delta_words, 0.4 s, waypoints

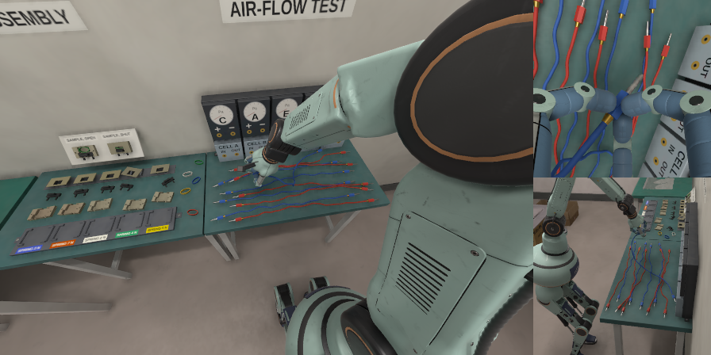R -40 520 398, -35 90 26, 4 -26 97, 9, tips 0 -15 133, 7 4 132, -12 8 133. Base. Head -10 54. Camera 693, 0 81 59, 100 0 0

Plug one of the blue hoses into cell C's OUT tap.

R right 113 down 18 away 37 tipaway 7 cw 26 tipright 2 close 9t500508493i499499499m509490490 B500500500 E499499
